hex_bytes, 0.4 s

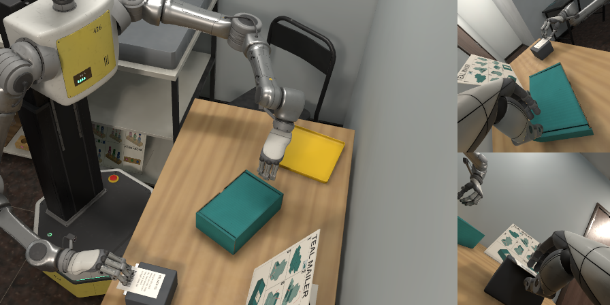R -221 1298 772, 79 57 -20, 56 -82 -14, 19, tips 16 33 134, 25 67 135, 6 68 135, -11 68 131. L 181 1219 1113, 2 100 6, 37 -7 93, 17, tips 16 -34 134, 25 -67 135, 6 -67 135, -11 -67 131. Base. Camera 2137, 4 72 70, 100 -5 0

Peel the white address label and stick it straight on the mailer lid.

8067FF805800800800DE280C8347F48007EB8008007E28008007DB8007FE8067FF800800800D54800800800800800800800800800800800800800800800
